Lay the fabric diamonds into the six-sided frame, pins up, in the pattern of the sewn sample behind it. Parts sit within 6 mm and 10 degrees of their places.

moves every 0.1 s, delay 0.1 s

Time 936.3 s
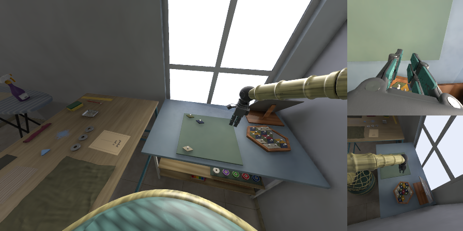C541 R601644395500600500550500586023e631522295

R451499516500507501500e468496523
R451499516500507501500
R452500517501506500500
R452500517501506500500
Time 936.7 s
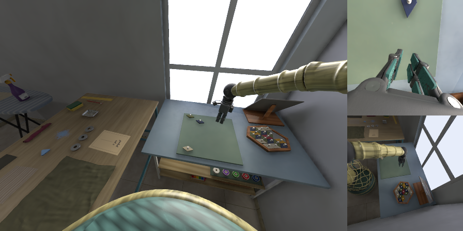C541 R580643402500600499559500581023e617521305

R451502517500507500500e465503521
R454504516500507500500e465504521
R462508513500506500500e472507517
R473511509501505501500e480508513
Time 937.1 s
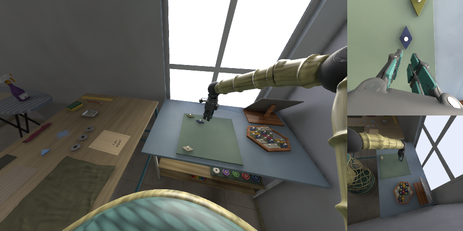C541 R560645409500600499567500574023e602523315

R485512505501504501500
R493509502
R498505500500501500500
hold
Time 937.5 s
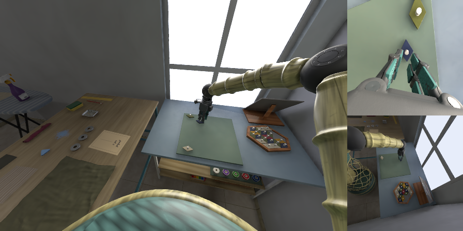C541 R554649411500600500570500571023e596525319

hold
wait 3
R501500499
hold
hold
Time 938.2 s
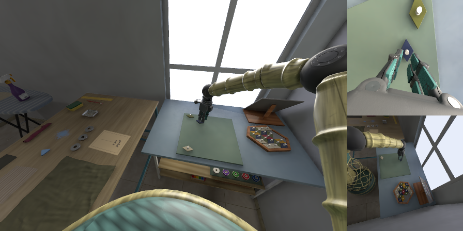C541 R554650411500600500571500571023e596526319

R500500500
hold
R500501500
R499505500
R499510500
R499512501
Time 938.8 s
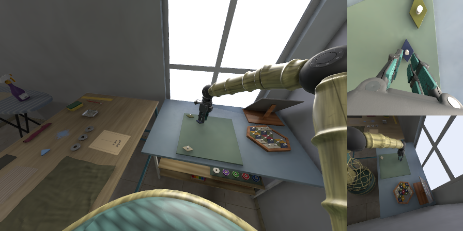C541 R554651411500600500571500571023e596526320

R500511501
R500507500
R500503499
R499501500
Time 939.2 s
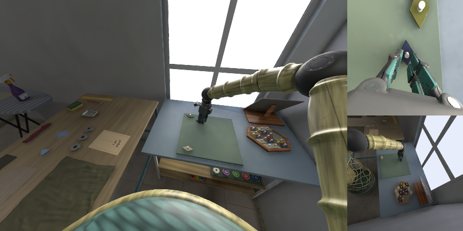C541 R554655411500600500571500571023e596529321

hold
R500500500
R500500499500500500477
hold
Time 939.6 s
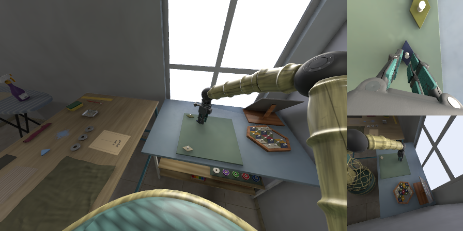C541 R554655411500600500571500571023e596529321

R500500500
hold
R500499500
R500493500
R501486500
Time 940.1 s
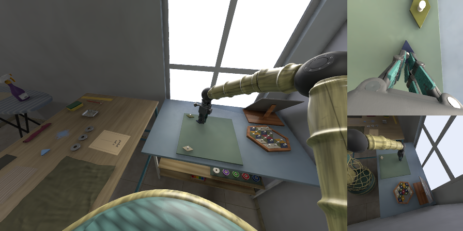C541 R554655411500600500571500571009e596529321

R505478498500497500500
R512472496500494500500e511484488
R527474493500491500500e520484484
R541480489500490500500e531489480
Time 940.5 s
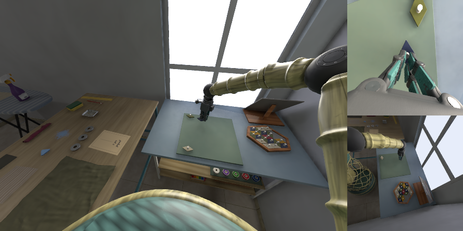C541 R557647410500600500567500574009e599524317

R548489488500490500500e535495479
R548497487499490500500e534500480
R549499487499490500500e533502480
R550500486500490500500
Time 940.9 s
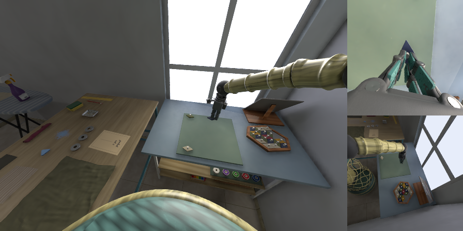C541 R576641405500600500555500584009e613521309

R550500486500490499500
R549500487500490499500
R548500487500490500500e528505479
R548500486500491500500
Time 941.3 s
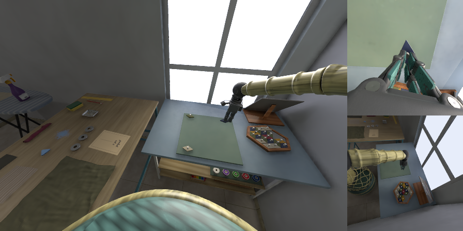C541 R598641399500600500541500591009e627523299

R549499486500491500500
R549500487500490499500
R549501487500490499500
R549500487500490500500e521507480
